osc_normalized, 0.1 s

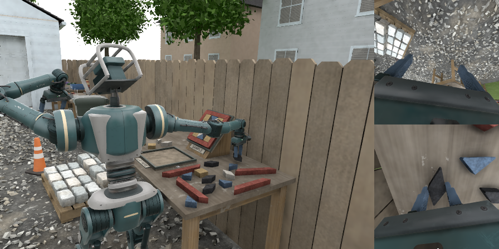R 29 -806 64, -3 -1 -100, -23 97 0, 40. L 417 225 360, 37 21 -90, -49 87 0, 110. Base. Camera -1100 330 623, 82 -53 -23, -54 -84 3

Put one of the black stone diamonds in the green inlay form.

[0.046, 0.115, 0.059, 0.005, 0.002, 0.043, 0.38, 0.000, 0.000, 0.000, 0.000, 0.000, 0.000, -1.00, 0.000, 0.000, 0.000]
